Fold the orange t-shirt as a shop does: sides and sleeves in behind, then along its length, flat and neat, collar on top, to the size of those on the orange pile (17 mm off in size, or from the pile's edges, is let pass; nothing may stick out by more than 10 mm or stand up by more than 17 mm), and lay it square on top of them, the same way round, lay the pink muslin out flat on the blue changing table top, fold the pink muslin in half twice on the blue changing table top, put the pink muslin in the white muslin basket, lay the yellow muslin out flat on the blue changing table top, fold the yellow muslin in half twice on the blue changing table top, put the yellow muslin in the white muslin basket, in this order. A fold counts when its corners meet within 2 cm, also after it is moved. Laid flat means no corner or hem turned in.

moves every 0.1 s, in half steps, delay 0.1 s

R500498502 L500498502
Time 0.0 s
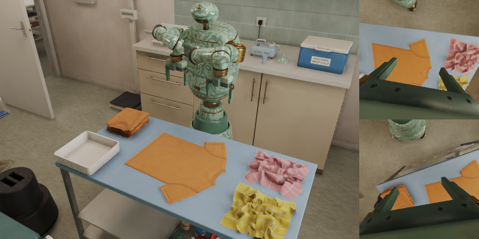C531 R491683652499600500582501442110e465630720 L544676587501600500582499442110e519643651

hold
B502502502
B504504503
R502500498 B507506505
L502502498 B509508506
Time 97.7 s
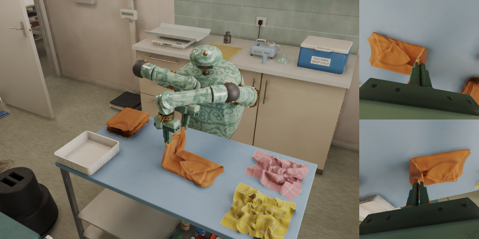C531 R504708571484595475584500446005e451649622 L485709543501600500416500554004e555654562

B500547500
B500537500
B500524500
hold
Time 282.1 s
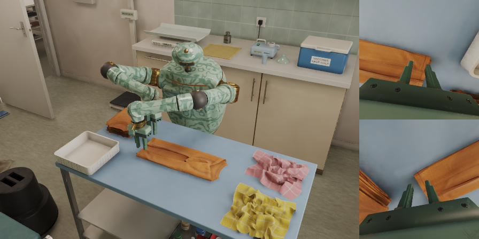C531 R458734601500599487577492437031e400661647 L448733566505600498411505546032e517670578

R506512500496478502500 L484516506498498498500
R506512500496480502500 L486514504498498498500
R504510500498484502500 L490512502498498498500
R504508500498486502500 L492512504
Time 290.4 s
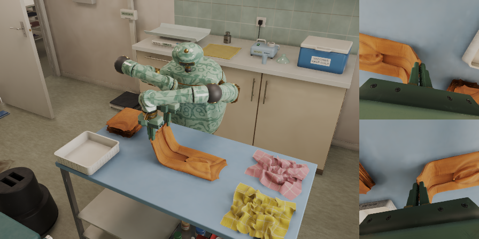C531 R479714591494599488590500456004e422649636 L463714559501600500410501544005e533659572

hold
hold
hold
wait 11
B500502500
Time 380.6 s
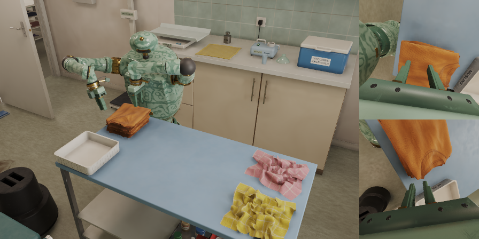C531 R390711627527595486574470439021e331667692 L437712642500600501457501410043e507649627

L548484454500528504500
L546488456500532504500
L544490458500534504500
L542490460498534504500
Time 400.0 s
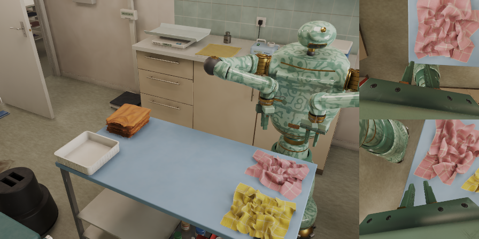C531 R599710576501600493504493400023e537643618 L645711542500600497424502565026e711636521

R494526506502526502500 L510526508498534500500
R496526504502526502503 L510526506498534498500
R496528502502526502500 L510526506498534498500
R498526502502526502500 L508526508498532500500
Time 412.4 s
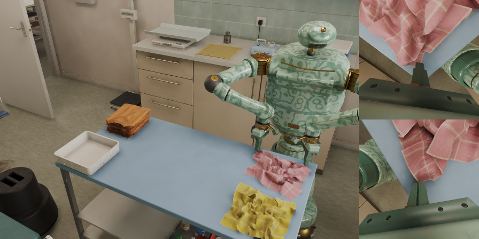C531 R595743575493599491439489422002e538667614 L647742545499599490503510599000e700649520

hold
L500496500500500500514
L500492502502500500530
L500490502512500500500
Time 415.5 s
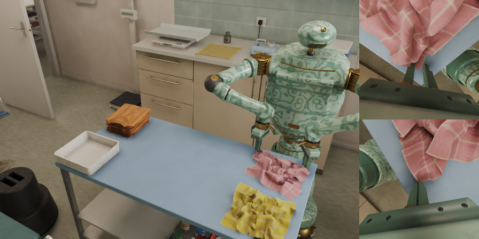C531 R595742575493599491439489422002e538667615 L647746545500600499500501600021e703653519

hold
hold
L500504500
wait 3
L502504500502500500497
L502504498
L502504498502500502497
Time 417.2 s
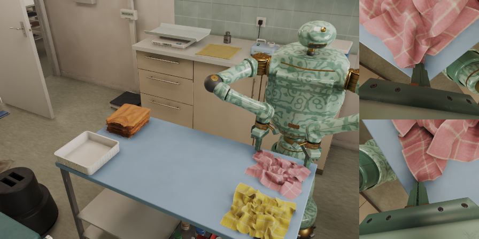C531 R595742575493599491439489422002e538667615 L647746543499600499500501600000e704653519

L502506494498500498500
L502504494496500500500
hold
hold
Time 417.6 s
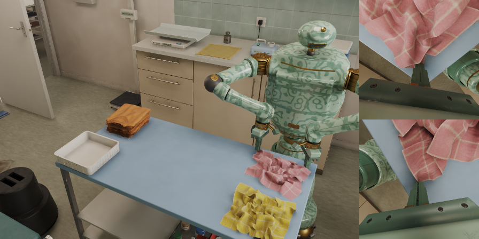C531 R595742575493599491439489422002e538667615 L647746543500600498500502600000e704653519

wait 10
L502504500500500498500
L502504500502500498500
L504504504504498498500
L506504508
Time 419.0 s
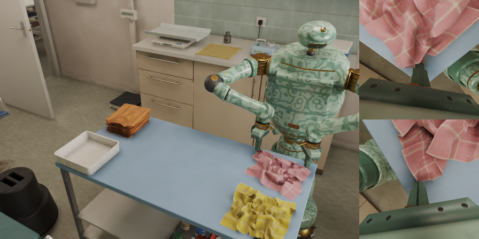C531 R595742575493599491439489422002e538667615 L647746543500600498500502600000e704653519

L508504512
L510504514
L512504516
L512504518
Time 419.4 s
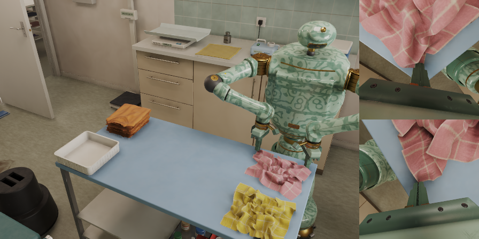C531 R595742575493599492439489422002e538667615 L648746545500600499499501600000e704653519

L512504518
L512504518
L510504516
L510504514
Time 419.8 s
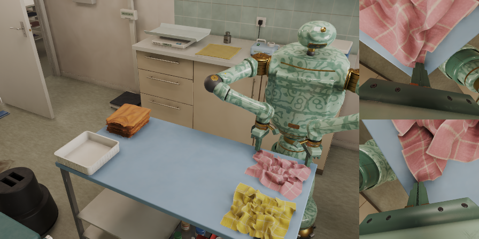C531 R595742575493599492439489422002e538667615 L650746547500600499499501600000e705653519

L508504514
L508504512
hold
hold
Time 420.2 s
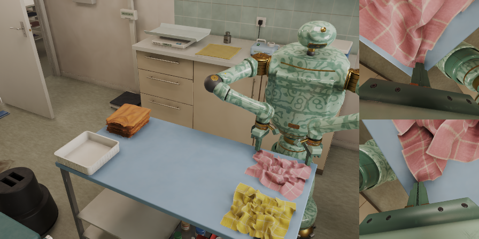C531 R595742575493599492439489422002e538667615 L651746550500600499499501600000e705654519

hold
L502504502498502498500
L504502502494502498500
L504502500492502500514
L502502494494500500500
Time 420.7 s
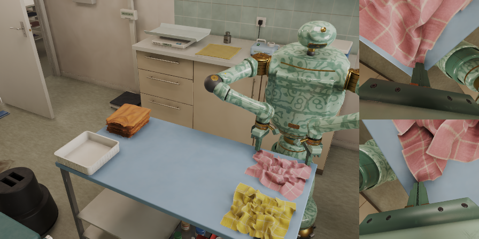C531 R595742575493599492439489422002e538667615 L651746550500600497500503600000e704653519

L502502488496500500515
L502502488
L502502488500500498508
L500502488
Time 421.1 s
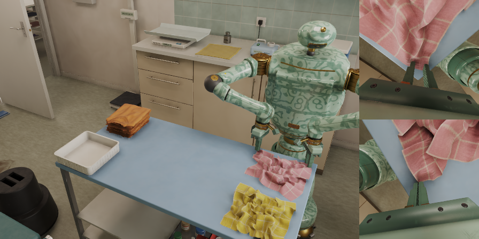C531 R595742575493599491439489422002e538667615 L652746548500600494500506600030e704653519

L500502490500500500508
L500502488
L502502490500500500504
L502502490
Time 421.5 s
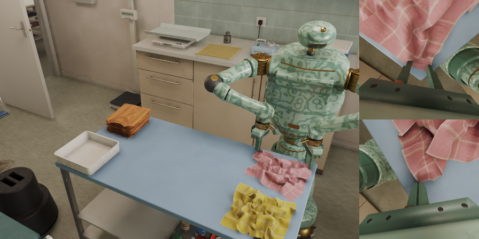C531 R595742575493599491439489422002e538667615 L651746546500600495500505600039e705652519

L502502494498500500497
hold
hold
hold
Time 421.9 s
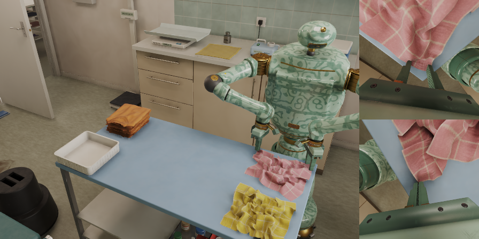C531 R595742575493599491439489422002e538667615 L652746545500600495500505600040e706652519

hold
hold
L500504498502500500500
L500504498506498500500
L500506498508498500500
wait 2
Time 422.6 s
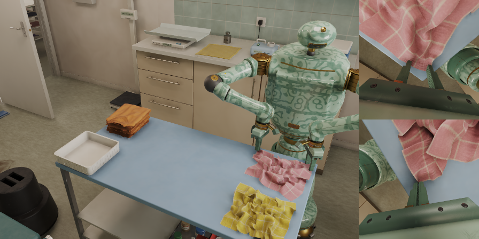C531 R595742575493599491439489422002e538667615 L652746545500600499500501600040e707653519

hold
hold
hold
L502504500500500500495
hold
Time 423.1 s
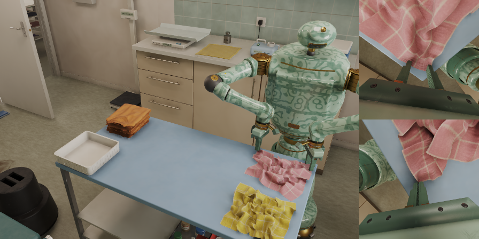C531 R595742575493599491439489422002e538667615 L652746545500600500500500600038e707653519

hold
hold
L500506500500500500494
hold
L502504500
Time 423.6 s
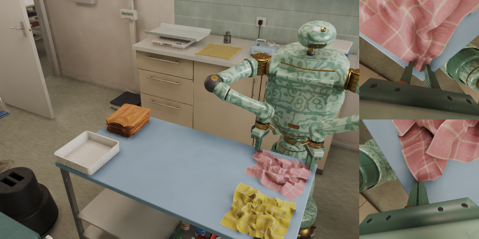C531 R595742575493599491439489422002e538667615 L652746545500600500500500600030e707653519

hold
L500504500500500498495
hold
L502506500
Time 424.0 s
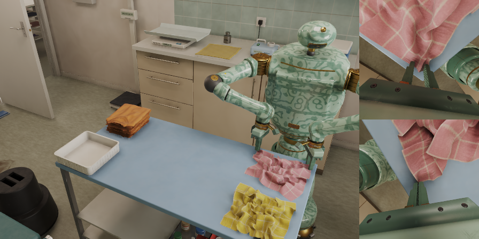C531 R595742575493599491439489422002e538667615 L652746545501600500500500600025e707653519

hold
L502504500500500500495
hold
hold
hold
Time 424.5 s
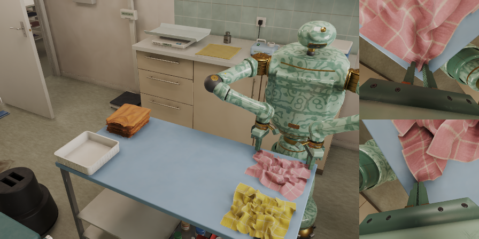C531 R595742575493599492439489422002e538667615 L652746545500600500500500600020e707653519

L500506500500500500494
hold
hold
L502504500
L502504500500500500496
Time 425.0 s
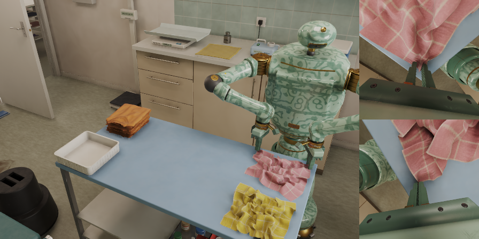C531 R595742575493599491439489422002e538667615 L652746545500600500500500600015e707653519

hold
L500506500500500500497
hold
L500504500500500498504
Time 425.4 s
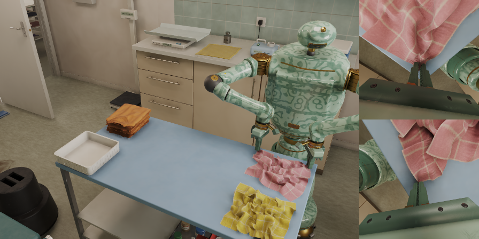C531 R595742575493599491439489422002e538667615 L652746545500600500500500600007e707653519

hold
L502504500500500500495
L502506500500500500495
hold
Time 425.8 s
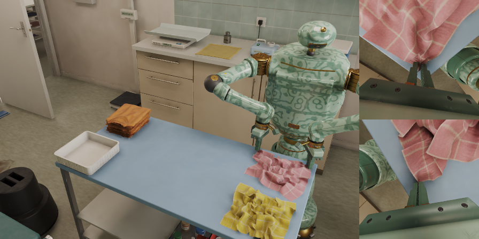C531 R595742575493599492439489422002e538667615 L652746545500600500500500600009e707653519

L500504500
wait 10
L500506500
hold
L502504500
hold
hold
hold
L500506500
hold
hold
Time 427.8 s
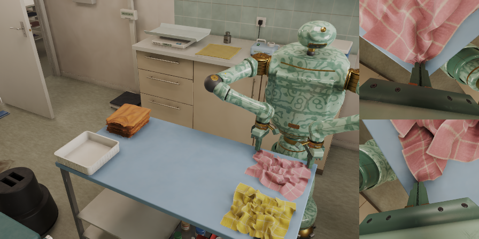C531 R595742575493599491439489422002e538667615 L652746545501600500500500600003e707653519

L500504500
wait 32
R500500500500500500497 L502504500500500500497
hold
L500502500
R500498500 L500500500500498500504
R500496500 L500496500
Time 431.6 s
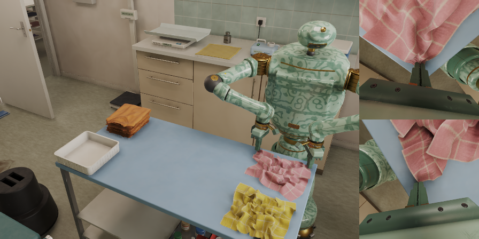C531 R595743575493599491439489422001e538667615 L652746545501600500500500600002e707653519

R500494500 L500492500
R500494498 L500488498
R500492498 L500484498
R498490498 L498482498
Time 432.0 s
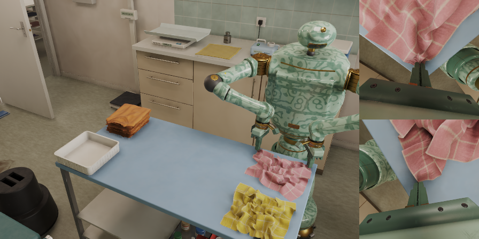C531 R595741575493599491439489422001e538666614 L652744544501600500499500600002e708652519

R498488498 L498482498
R498488498 L498480496
R498488498 L498480496
R500492498 L500488498
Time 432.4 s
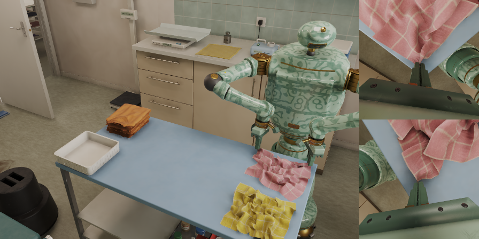C531 R594739574493599492439489422001e538665615 L651741544501600500499500600002e708650519

R500496500
hold
hold
R498486498 L498486498498504502500
R494472496498498500500 L498472496496506502500
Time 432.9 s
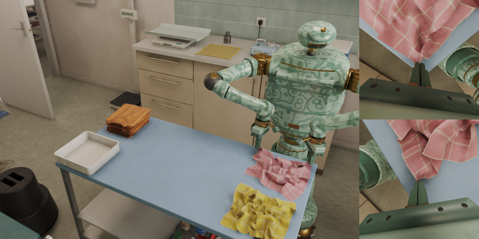C531 R594738574493599492439489422001e538664615 L651739543501600500499500600002e709649519

R494464494496498502500 L498462492496506502500
R492462496496498502500 L496460492496506502500
R492458494 L496456490494508504500
R490454494498498500500 L496454490492508504500
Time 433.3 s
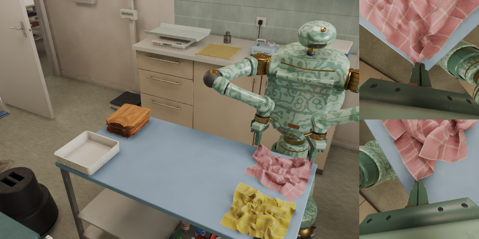C531 R593732573493599489440487421001e537660616 L650732542499600497504503600002e710644520

R490450492496498502500 L496450490492510502500
R490446492496498502500 L496446488494510502500
R488442490496498502500 L494442486492510504500
R488440488494496502500 L494440484492510504500
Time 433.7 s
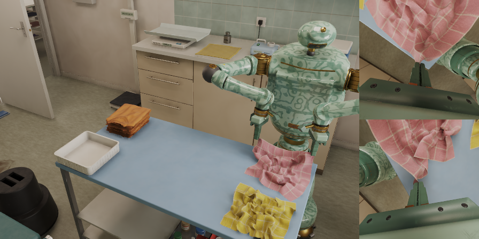C531 R591721571492599487441485421001e536653618 L649722539496600492510509599002e713637521

R488440488492496504500 L494438484490512504500
R486436488492496506500 L494434484488512504500e516452518
R486434486490498506500 L494434482486510504500
R486432486490498508500 L494432482486510504500
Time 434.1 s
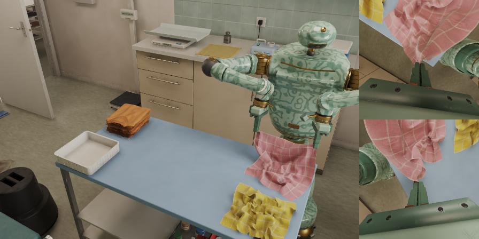C531 R588708568490598482444479420001e535645621 L648709536492598485518516597002e717628524

R486432484490496508500 L494430480486510504500
R486430484490496508500 L494430480484510504500
R486430484488496508500 L492430480484512504500
R486430484488498508500 L492428480484512504500
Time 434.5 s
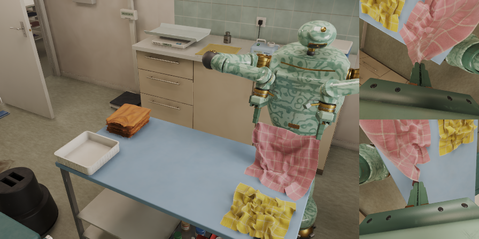C531 R585694565485595474447470421001e536637624 L647694531487596475524527593002e721620528

R486430484490498506500 L492430480486510504500
R484430484490496506500 L492430478486510506500
R484432484488496508500 L492430480486510506500
R486432484488498508500 L492430480484510504500
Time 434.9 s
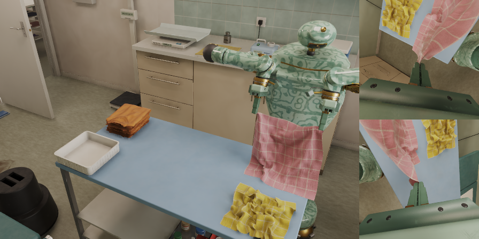C531 R581679561481592466450461422001e537630628 L645679527482592466531538587002e725614533

R488432484488498508500 L494432482484508504500
R488436484488498508500 L494434482486506504500
R488438486488498510500 L492438482486504504500e506476522
R488440486490498508500 L492440482486504502500e504476522
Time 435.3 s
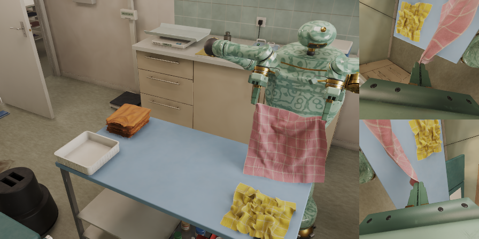C531 R578665558477588458454452425001e538624630 L643665523476588458535548581002e728609537

R488442486490498508500 L494442484488504502500e506480520
R488446488490498508500 L494444486488504504500
R490450488490498506500 L494450486488504504500
R492452488490498506500 L494452486488504504500
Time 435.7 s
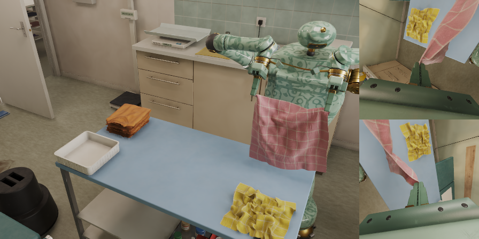C531 R576652555473583451458444428001e540619632 L642652519473583451536556575002e729605541

R492456490492498506500 L494456488490504502500
R492460490492498506500 L496458490492504502500e502496502
R494464492494500504500 L496462490492504502500e500504496
R494468492494500504500 L496470490492502502500e500504496
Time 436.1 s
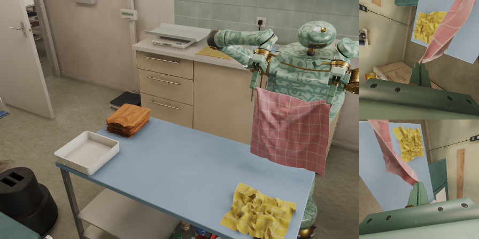C531 R574643552470579446462438431001e542616634 L640643516470579446537562570002e729603543

R496480496 L498482494
hold
L500498502
hold
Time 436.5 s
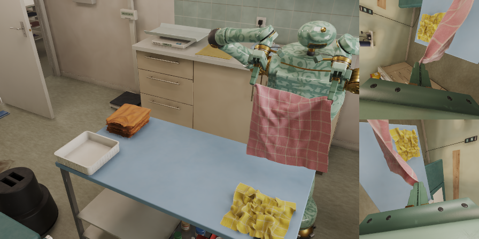C531 R573639551469577444463436433001e543614634 L640639515469577444537564567002e729603542

hold
hold
hold
hold
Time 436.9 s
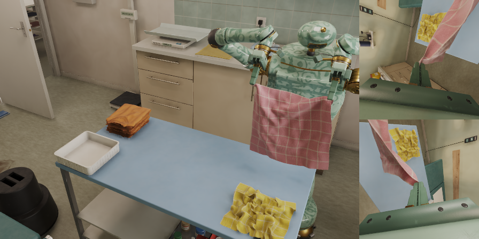C531 R573639551469577444463436433001e543614634 L640639515469577444537564567002e729603542

hold
hold
hold
hold
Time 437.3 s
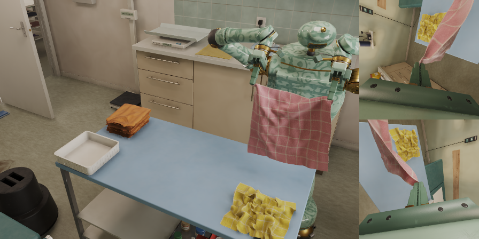C531 R573639551469577444463436433001e543614634 L640639515469577444537564567002e729603542

hold
hold
hold
hold
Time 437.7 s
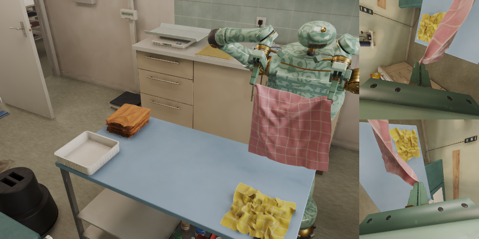C531 R573639551469577444463436433001e543614634 L640639515469577444537564567002e729603542

hold
hold
hold
hold
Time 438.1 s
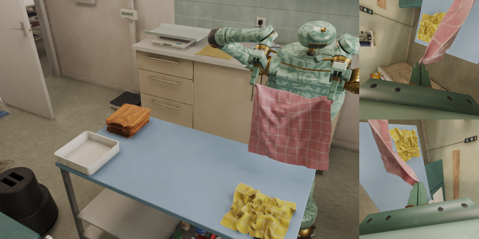C531 R573639551469577444463436433001e543614634 L640639515469577444537564567002e729603542

hold
B500499500
B501495500
B502487500
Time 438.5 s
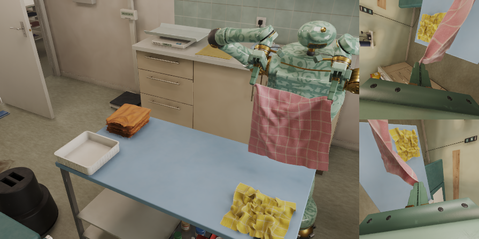C531 R573639551469577444463436433001e542614635 L640639515469577444537564567002e728603543

L498498502500502500500 B504478500
B505469500
B507462500
B508455500
